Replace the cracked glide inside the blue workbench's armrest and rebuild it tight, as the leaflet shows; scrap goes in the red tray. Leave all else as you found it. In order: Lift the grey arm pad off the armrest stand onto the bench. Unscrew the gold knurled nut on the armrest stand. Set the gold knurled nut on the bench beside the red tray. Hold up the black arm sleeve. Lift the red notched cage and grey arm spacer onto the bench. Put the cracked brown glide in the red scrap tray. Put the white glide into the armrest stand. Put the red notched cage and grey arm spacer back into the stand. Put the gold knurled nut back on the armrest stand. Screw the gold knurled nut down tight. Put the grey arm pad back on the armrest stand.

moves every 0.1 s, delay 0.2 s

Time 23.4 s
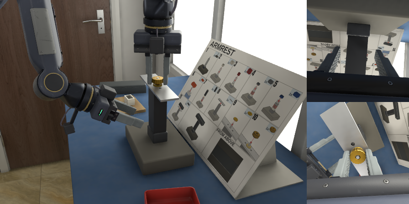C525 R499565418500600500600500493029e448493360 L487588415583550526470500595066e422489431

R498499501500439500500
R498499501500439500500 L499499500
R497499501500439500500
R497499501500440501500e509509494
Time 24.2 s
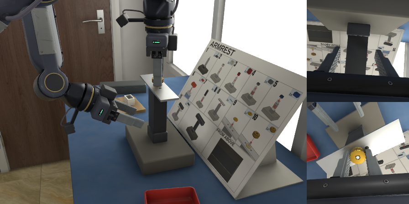C525 R500565419500600500500500600029e454497355 L487588415583550526470500595066e422489431

R497499500499438500500e508510496
R497499499499440500500
R497499499499440501500
R497499499499440501500
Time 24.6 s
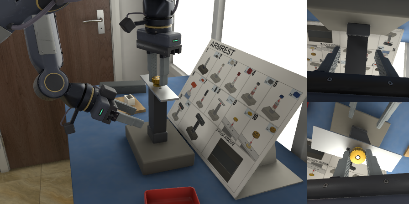C525 R499565419500600500425500566029e457499353 L487588415583550526470500595066e422489431

R498499499499439500500
R498499499500441500500
R498499499500439500500e507510497
R498499499500440500500
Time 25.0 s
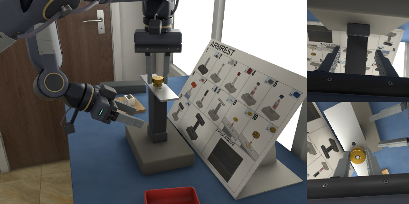C525 R499565419500600500401500489029e459502352 L487588415583550526470500595066e422489431

R499499499500440500500
R499499499500441500500
R499499499500440500500
R499499499500440500500e506510499
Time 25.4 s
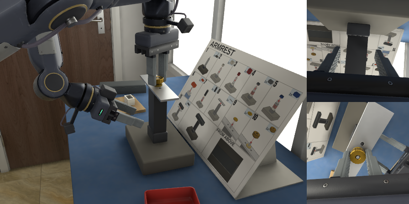C525 R499565419500600500441500419029e461505350 L487588415583550526470500595066e422489431

R500499500499441500500
R500499500499440500500
R500499500500444500510
R500499500500463500509
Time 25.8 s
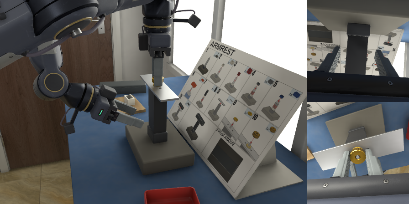C525 R499565419500600500521500402029e463508349 L487588415583550526470500595066e422489431

hold
R499499501
R498499501500504500500
R498499500500523500500e501501501
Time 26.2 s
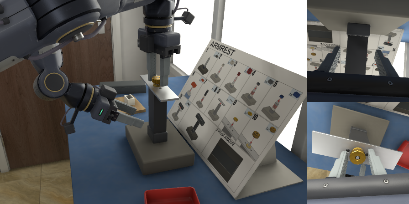C525 R499565419500600500560500420038e463509349 L487588415583550526470500595066e422489431

R499499500500545500500
R499500499500557500500
R499500500500559499500
R498499500500558499500
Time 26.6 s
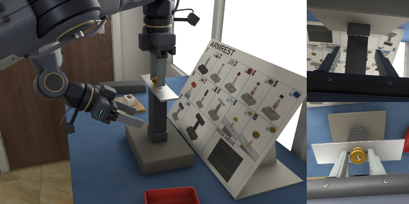C525 R499565419499600500522500403038e463508349 L487588415583550526470500595066e423489431

R498499500500559500500e497496503
R499499499500559500500
R499499499500559500500
R499498500500560499500
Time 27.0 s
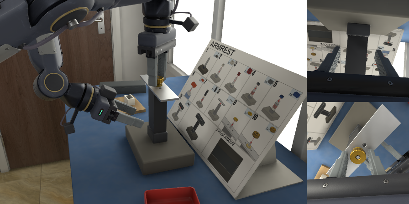C525 R499565419500600500444500417038e461505350 L487588415583550526470500595066e423489431

R499499500500559500500e497497504
R499500500500560500500
R499500499500560500500
R498499500500559500500
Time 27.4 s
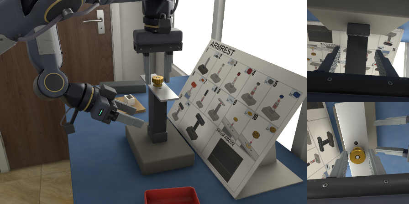C525 R499565419500600500401500487038e459502351 L487588415583550526470500595066e423489431

R498498500500560500500
R499499500500560500500e496497505
R499499499500559500500
R499500499500559500500
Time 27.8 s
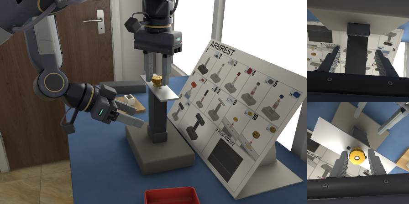C525 R499565419500600500424500565038e457500353 L487588415583550526470500595066e422489431

R499499500500559499500
R499499500500560499500
R499499500500559500500e495497505
R499499499500559500500
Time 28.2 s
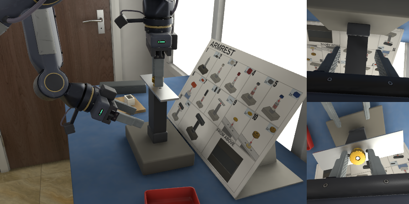C525 R499565419500600500498500600038e455497355 L487588415583550526470500595066e422489431

R499500499500560500500
R499499500500560499500
R498499500500559500500
R498499500500559500500e495497506
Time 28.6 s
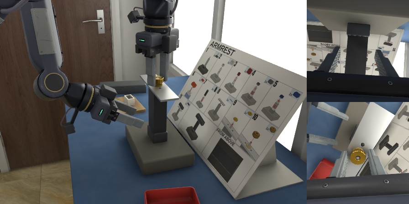C525 R499565419500600500573500569038e452495357 L487588415583550526470500595066e422489431

R499499499500556499500
R499499499500537499500
R499499500
R499499500500503500500
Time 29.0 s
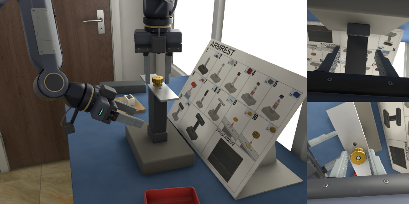C525 R499565419500600500600500497038e449493360 L487588415583550526470500595066e423489431

R499499500500500500462
hold
hold
hold
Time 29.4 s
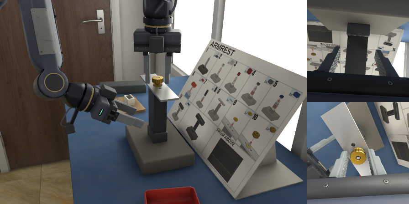C525 R499565419500600500600500491038e449493360 L487588415583550526470500595066e423489431

hold
hold
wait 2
R498500499500477500500
R498500499500454500500
